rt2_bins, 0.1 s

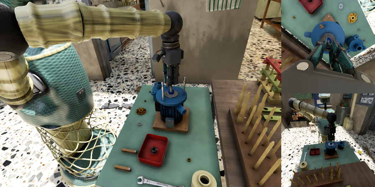R 715 80 242, 0 0 -100, -65 76 0, 19. Camera 891 -493 597, -42 71 -57, 89 43 -13

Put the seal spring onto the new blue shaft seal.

0 128 128 126 128 128 128 229
